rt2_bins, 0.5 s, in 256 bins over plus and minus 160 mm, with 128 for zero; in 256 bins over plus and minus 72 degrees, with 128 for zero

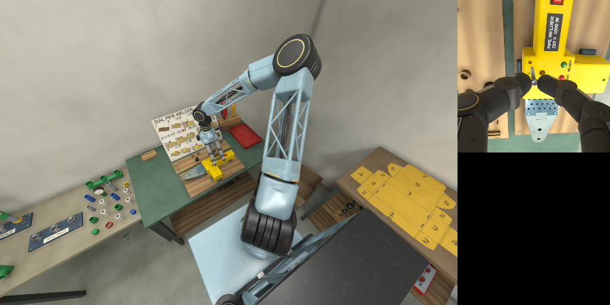R 610 -57 124, -10 0 -100, -99 -4 10, 5, tips 0 -15 176, 30 113 167, 0 14 178, -30 115 165. Base. Camera 6 164 876, 55 -32 -77, -51 -86 0

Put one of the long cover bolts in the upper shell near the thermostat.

0 128 128 124 128 128 128 255 128 128 128 128 128 128 128 128 128 128 128 128 128 128 128
